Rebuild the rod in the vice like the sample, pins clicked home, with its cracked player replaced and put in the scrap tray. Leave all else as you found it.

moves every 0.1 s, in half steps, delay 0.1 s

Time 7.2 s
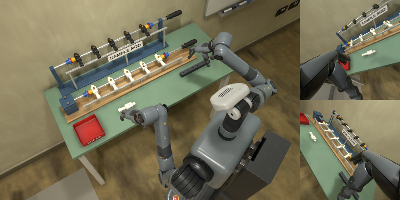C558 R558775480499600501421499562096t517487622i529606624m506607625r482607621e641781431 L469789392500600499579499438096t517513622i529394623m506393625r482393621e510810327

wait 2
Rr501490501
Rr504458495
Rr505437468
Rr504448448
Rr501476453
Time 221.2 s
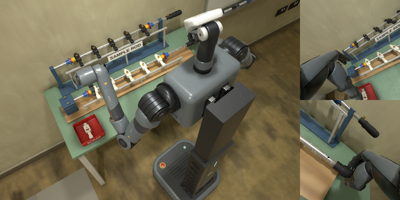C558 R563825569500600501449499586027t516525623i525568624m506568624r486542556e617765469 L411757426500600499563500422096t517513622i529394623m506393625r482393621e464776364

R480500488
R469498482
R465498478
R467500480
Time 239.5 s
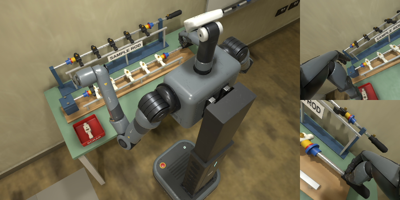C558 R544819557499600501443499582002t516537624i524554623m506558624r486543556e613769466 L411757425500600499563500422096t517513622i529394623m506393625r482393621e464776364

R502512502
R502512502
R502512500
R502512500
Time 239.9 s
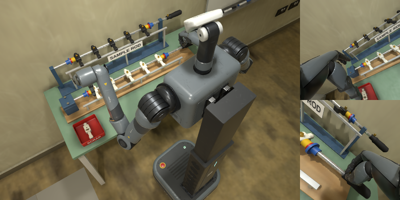C558 R544820557499600501443499582002t517537623i524554624m506558624r486543556e613769466 L411757425500600499563500422096t517513622i529394623m506393625r482393621e464776364

R502514502
hold
R502512500
R502514500
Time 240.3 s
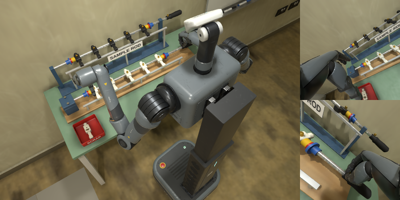C558 R544820557499600501443499582002t517537624i524554624m506558624r486543556e613769465 L411757425500600499563500422096t517513622i529394623m506393625r482393621e464776364

hold
R500502502500500500500
hold
hold
hold
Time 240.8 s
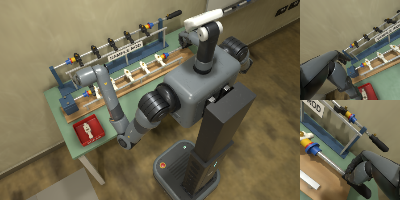C558 R544820557499600501443499582002t517537624i524554624m506558624r486543556e613769465 L411757425500600499563500422096t517513622i529394623m506393625r482393621e464776364

hold
R500512502
R500520502500500498500t503520493i499490496m500491496r500500501
R500520502t505530486i499486493m500487493
Rt505531486i499486493m500487493
Ri499486493m500486493
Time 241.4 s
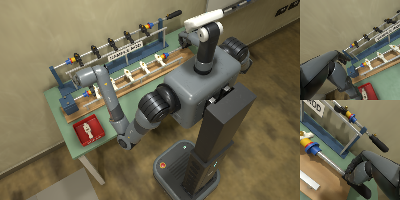C558 R544820557500600502443498582002t517537623i524553624m506557623r486543557e613769465 L411757425500600500563500422096t517513622i529394623m506393625r482393621e464776364

Rr500500499
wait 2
R502524502
R502526502
R502528500t504532485i499488495m500487494
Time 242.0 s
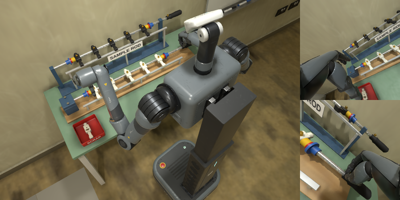C558 R544820557499600502443498582001t517537624i524552623m506557623r486543556e612770465 L411757425500600500563500422096t517513622i529394623m506393625r482393621e464776364

hold
hold
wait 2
R502516502
R502504502t503524490i499491496m500490495
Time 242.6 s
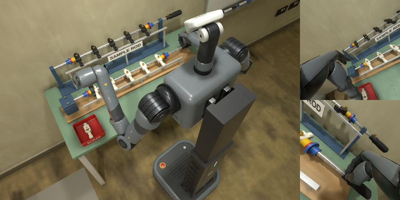C558 R544820557499600503443497582000t517538623i524553623m506557624r486543556e612770465 L411757425500600500563500422096t517513622i529394623m506393625r482393621e464776364

R502502502t501508497i500496498m500496498
R500502502t500499500i500500499m500500499
R500500502t500498500i500501500m500501500
Rt500498500i500502500m500502500
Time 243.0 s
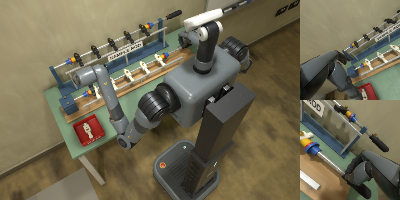C558 R544820557500600501443499582003t517537624i524554623m506558624r486543556e613769465 L411757426500600499563500422096t517513622i529394623m506393625r482393621e464776364

Rt500498500i500502500m500502500
R500498502t500494500i501506500m500506500r500499502
R500488502498494500500t500493500i501509501m500507501r500499505
R500476500498488498500t500496500i501508501m500504501r500497507
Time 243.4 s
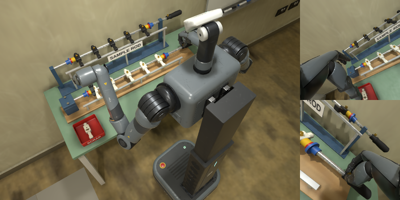C558 R544820557500600501443499582009t517533624i524557623m506561624r486543556e613769466 L411757426500600499563500422096t517513622i529394623m506393625r482393621e464776364

R500472502498486498500i500504501m500500501r500498507
R501480504498488500500r500499505
R501488504500492500500m500499500r500500503
Rr500500502
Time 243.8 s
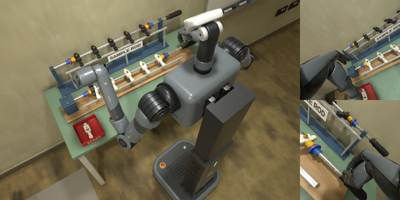C558 R544815558501600500436501577019t517529624i525564625m506564625r487540565e615766469 L411757426500600499563500422096t517513622i529394623m506393625r482393621e464776364

hold
R500500500t500503500i500497500m500497500
Rt500506500i500495500m500495500
Ri500495500m500495500
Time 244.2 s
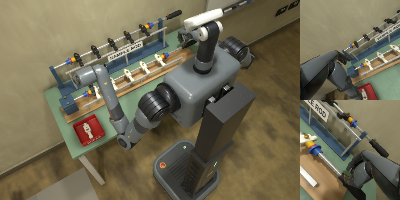C558 R544815558501600500435501576016t517530624i525563625m506563625r487540566e615766469 L411757426500600499563500422096t517513622i529394623m506393625r482393621e464776364

Rt500505500i499495500m500495500
Rt500505500i499495500m500495500
Rt500505500i499495500m500495500
Rt500505500i499494500m500494500
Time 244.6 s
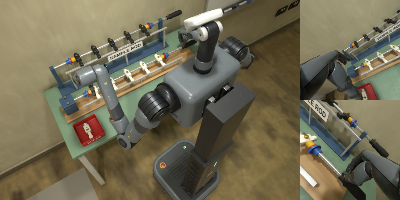C558 R544815558501600500435501576003t517537624i524556625m506556625r487540566e615766469 L411757426500600499563500422096t517513622i529394623m506393625r482393621e464776364

Rt500501499i500498499m500499499
Rt501509497i500494498m500495498r500500499
Rt502520492i499489496m500491495r500500497
Rt504530486i499484493m500486492
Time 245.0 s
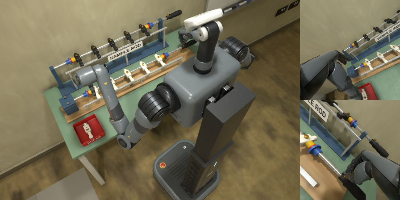C558 R544815558501600500435501576000t517541623i524552624m506552624r487540566e615766469 L411757426500600499563500422096t517513622i529394623m506393625r482393621e464776364

Rt505529485i499484492m500487492r500500497
Rm500488493r500500497
Rt505527486r500500497
Ri499484493r500500497
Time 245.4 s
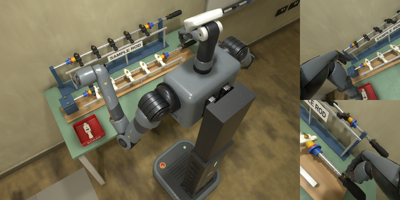C558 R544815558501600500435501576000t516545622i524552624m506549623r487540562e615766469 L411757426500600499563500422096t517513622i529394623m506393625r482393621e464776364

Rr500500497
R500504500
R500508500r500501498
R500510500
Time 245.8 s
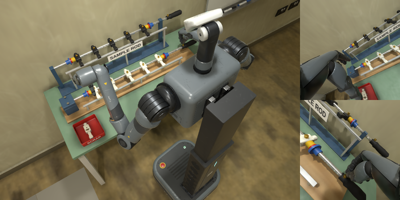C558 R544815558501600500435501576000t516546622i524553625m506549623r487540559e615766469 L411757426500600499563500422096t517513622i529394623m506393625r482393621e464776364

R500510500r500501499
R500512500r500501499
R502512500r500501499
R502512498r500501499
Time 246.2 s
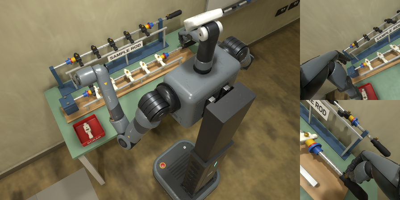C558 R544817558501600500435501576000t516545622i524552625m506549623r487542557e615766469 L411757426500600499563500422096t517513622i529394623m506393625r482393621e464776364

R502516500r500501499
R500520500
R500524500
R500502502
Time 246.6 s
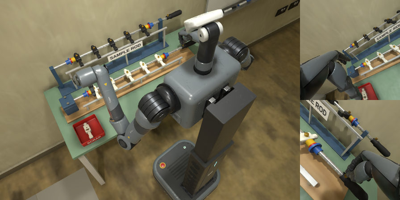C558 R544817558501600501435500576000t516546622i524553625m506549623r486543556e615766469 L411757425500600500563500422096t517513622i529394623m506393625r482393621e464776364

hold
hold
hold
hold
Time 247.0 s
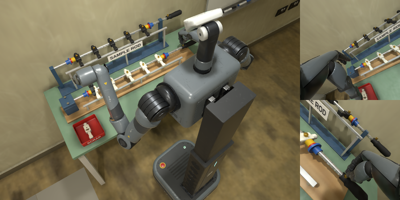C558 R544817558501600500435501576000t516546622i524553625m506549623r486543556e615766469 L411757426500600499563500422096t517513622i529394623m506393625r482393621e464776364

hold
hold
R502498498
R502490498
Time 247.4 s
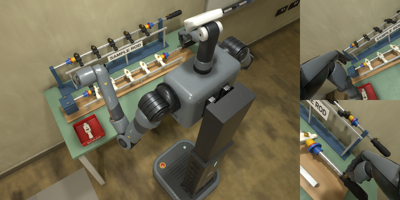C558 R544817558501600500435501576000t516546622i524553625m506549623r486543556e615766469 L411757426500600499563500422096t517513622i529394623m506393625r482393621e464776364

R500472498
R501454494t505525487m500489494
R507438477t503511494i500495497m500500498r500499502
R512430454498500500500t501483502i501512501m500515501r500499505
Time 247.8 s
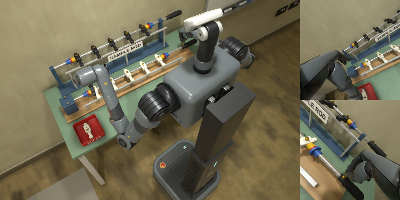C558 R545810557501600500435501576000t516546622i524553625m506549623r486543556e616765469 L411757426500600499563500422096t517513622i529394623m506393625r482393621e464776364

R518432435t499466502i502527501m500533502r500498509
R522440423t500468503i503528500r500499508
R522448419t500475500m500522500
R520452423i501510499m500509500
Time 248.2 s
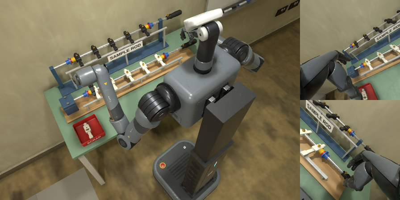C558 R549796542501600500435501576046t516517624i526578625m506580625r487541565e625763462 L411757426500600499563500422096t517513622i529394623m506393625r482393621e464776364

R516462439r500500501
R511474458m500501500
R505488479
hold
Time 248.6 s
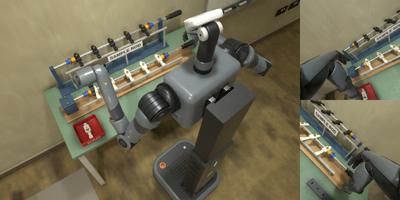C558 R552789530501600500435501576060t517509623i527585625m506585625r487541566e632761453 L411757425500600499563500422096t517513622i529394623m506393625r482393621e464776364

R500500500
hold
hold
hold
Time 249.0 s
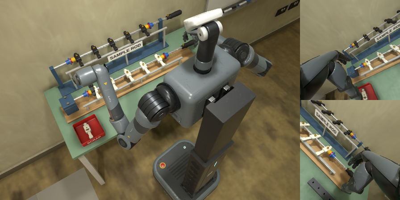C558 R552789530501600499435501576060t517508623i527585625m506585624r487541567e632761453 L411757426500600499563500422096t517513622i529394623m506393625r482393621e464776364

hold
hold
hold
hold
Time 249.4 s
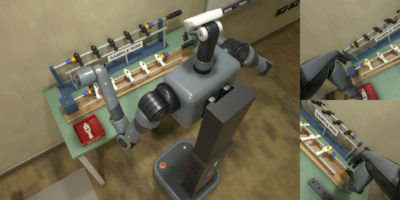C558 R552789530501600499435501576060t517508623i527585625m506585624r487541567e632761453 L411757426500600499563500422096t517513622i529394623m506393625r482393621e464776364

hold
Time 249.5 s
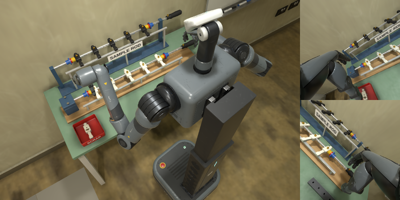C558 R552789530501600499435501576060t517508623i527585625m506585624r487541567e632761453 L411757426500600499563500422096t517513622i529394623m506393625r482393621e464776364

hold
hold
hold
hold
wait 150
done
